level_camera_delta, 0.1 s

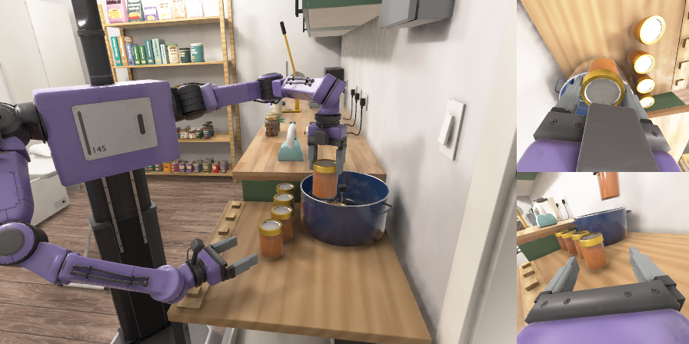R -67 497 686, 81 0 58, 58 0 -81, 92. L 178 308 803, 0 100 0, -80 0 59, 71. Base. Camera 586, -2 36 93, 100 5 0

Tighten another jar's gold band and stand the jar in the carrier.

R500500500500500500500 L554498527500440500490 B500500500
